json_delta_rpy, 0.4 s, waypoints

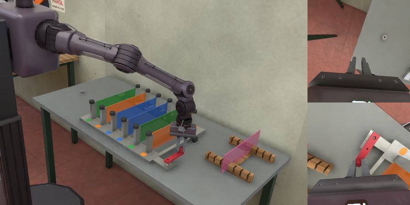R 398 -634 67, 0 0 -100, -59 80 0, 15. L 384 357 182, 0 0 -100, 26 -97 0, 16. Base. Camera -616 -1378 891, 66 61 -44, 69 -72 6

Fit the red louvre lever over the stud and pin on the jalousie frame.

{"right": {"position": {"x": -0.5, "y": 0.3, "z": -13.9}, "grip": 0.00}, "left": {"position": {"x": 0.2, "y": -0.1, "z": 0.0}, "rotation": {"roll": -0.1, "pitch": 0.0, "yaw": 0.0}}, "base": {"forward": 0.0, "left": -0.1, "turn_left": 0.0}}
